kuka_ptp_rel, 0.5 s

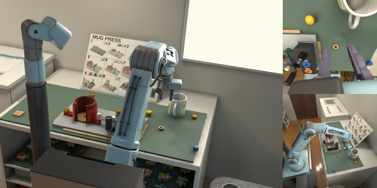R joints 6 28 5 87 -20 71 -34, 610 -24 1002, 8 3 -100, 21 -98 -1, 33. Torso joints 442. Base. Camera -818 -286 1762, 86 22 -46, 27 -96 5

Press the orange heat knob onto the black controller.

PTP_REL {A1 11.03, A2 10.08, A3 3.57, A4 -16.61, A5 0.13, A6 4.99, A7 -24.01}
